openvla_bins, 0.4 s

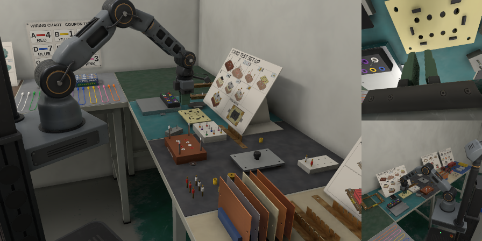R 17 -86 1386, 0 92 40, 30 39 -87, 14. Base. Camera 557, -1 -92 -40

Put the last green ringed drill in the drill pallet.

154 156 63 128 128 128 37 128 128 128
